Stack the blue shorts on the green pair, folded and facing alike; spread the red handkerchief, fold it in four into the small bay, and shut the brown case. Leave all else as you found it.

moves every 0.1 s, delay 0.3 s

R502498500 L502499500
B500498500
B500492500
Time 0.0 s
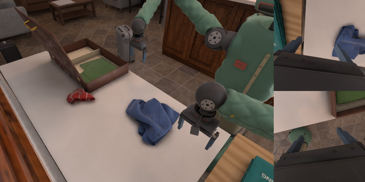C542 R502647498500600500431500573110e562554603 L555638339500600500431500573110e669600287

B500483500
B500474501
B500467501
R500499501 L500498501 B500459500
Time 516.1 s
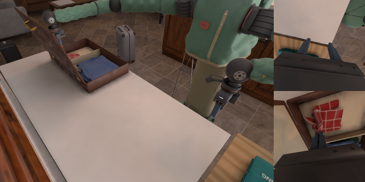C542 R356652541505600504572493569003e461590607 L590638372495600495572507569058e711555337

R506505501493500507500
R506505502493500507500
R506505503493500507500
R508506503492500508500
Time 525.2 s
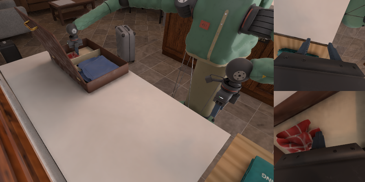C542 R373681568496600501582503557000e476587634 L590638372495600495572507569058e710555337

hold
R502498500
hold
hold
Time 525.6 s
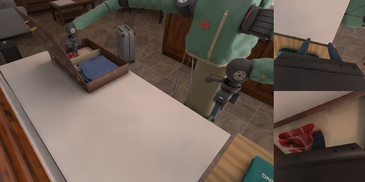C542 R370681570497600501577502563000e476588633 L590638372495600495572507569058e710555337

R498499503501497501500
R494499505502495502500
R494499506502495502500
R496499504502496502500
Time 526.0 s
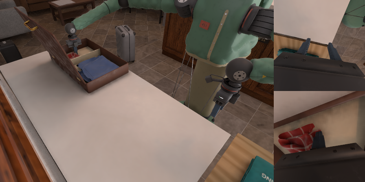C542 R370681570496600501576502564000e476588633 L590638372495600495572507569058e710555337

R498498503
R500496502
R502493502
R503490502
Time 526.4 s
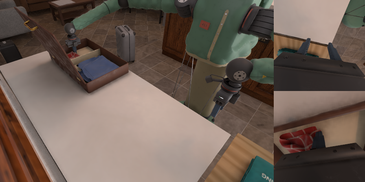C542 R368681572494600504573502569000e475588632 L590638372495600495572507569058e710555337

R504488502500498500500
R505487503500495501510
R507485505500490501508
R508484507499486501512
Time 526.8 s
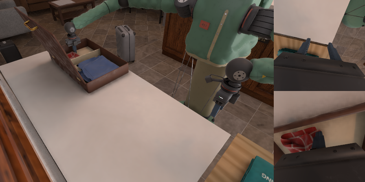C542 R368678572494600504572502569000e476587634 L590638372495600495572507569058e711555337

R509484506499483502500
R508484507499482502508
R507485505500481502500
R506487505500482502504
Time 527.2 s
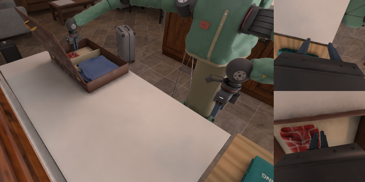C542 R371673575491600502558504581007e480582638 L590638372495600495572507569058e711555337

R505490502500482503500
R503491501500482503504
R502493500500483502500
R502494499500483502504
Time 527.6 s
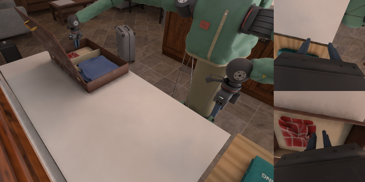C542 R373668577488599499534505594021e483577642 L590638372495600495572507569058e710555337

R501495499500483503500
R501495499500484504503
R501495499500484504500
R501495499501484503504
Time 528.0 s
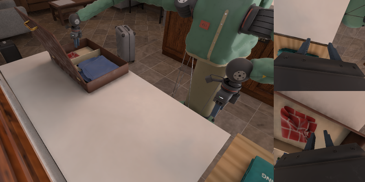C542 R373666576485599495509506599029e484575644 L590638372495600495572507569058e710555337

R501495499501483503500
R501496498501483504503
R500496498501484504500
R500496498501485504503
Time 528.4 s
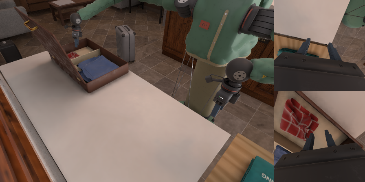C542 R373665576482598492486505599036e486574645 L590638372495600495572507569058e710555337

R500496499501484504500
R501497499501484505500
R500497498501484505500
R500497497501486505500
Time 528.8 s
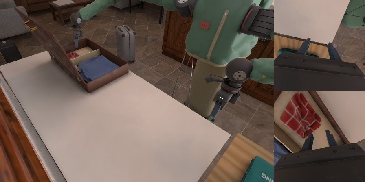C542 R373665575479597489463502593042e487572646 L590638372495600495572507569058e710555337

R501497498501491503500
R501498499501496501503
hold
hold
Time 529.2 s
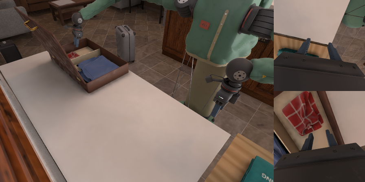C542 R372664574475596486446498584042e487571647 L590638372495600495572507569058e710555337

hold
hold
hold
R503498498497507500500
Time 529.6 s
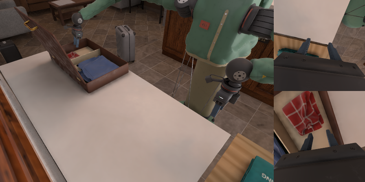C542 R372664574475596486445498584045e487571647 L590638372495600495572507569058e710555337

R504498497494514501500
R504498496493517501497
R504497496493517501500
R504498495492516501500
R504498496492516501500
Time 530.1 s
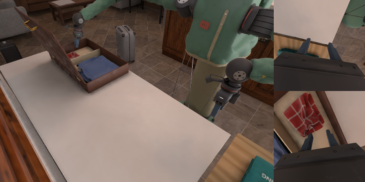C542 R373664573472595484459503591045e488570648 L590638372495600495572507569058e710555337

R504499496492516501500
R504499495492516501500e499506501
R504500496492516501500e501505501
R503499496492515501500
